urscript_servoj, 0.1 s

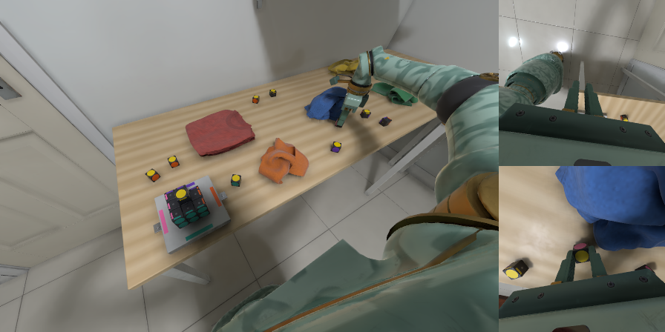R joints 96 72 -89 56 -118 98 -79, 504 -641 32, 0 0 -100, 54 -84 0, 26. L joints 91 75 -52 136 158 -140 21, 373 311 182, -1 0 -100, 100 -8 -1, 12. Torso joints 187. Base. Head -30 52. Camera 203 -38 451, 53 -31 -79, -50 -87 0
servoj([1.6725, 1.2643, -1.5469, 0.9746, -2.0534, 1.7024, -1.3779]) # right
rq_move(195) # right
servoj([1.5798, 1.3076, -0.9157, 2.3735, 2.7605, -2.4395, 0.3728]) # left
rq_move(227) # left
set_torso([0.187])
set_base([0.000, 0.000, 0.0000])
set_head([-0.5223, 0.9092])

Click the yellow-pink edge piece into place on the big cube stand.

servoj([1.7546, 1.3104, -1.5497, 1.1073, -2.1278, 1.8060, -1.3612]) # right
rq_move(255) # right
servoj([1.5789, 1.3080, -0.9153, 2.3731, 2.7596, -2.4391, 0.3717]) # left
set_base([0.000, 0.000, -0.0001])
